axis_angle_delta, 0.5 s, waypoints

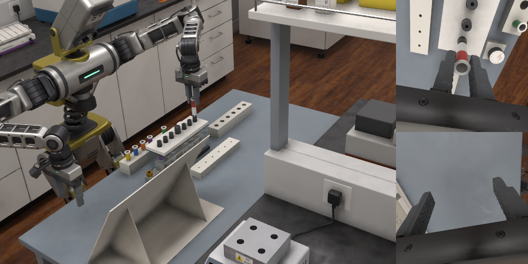R 380 -380 121, 0 0 -100, -100 0 0, 80. L 426 181 207, 0 0 -100, -100 0 0, 19. Base. Camera 1506 -1112 1071, -55 66 -51, 79 60 -7

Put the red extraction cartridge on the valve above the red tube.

right position: 0.0 0.0 0.0; rotation: -0.63 0.77 -0.08 0.1; gripper: 8.1
left position: 0.0 0.0 -1.0; gripper: 1.2
base: 0.0 0.0 0.0
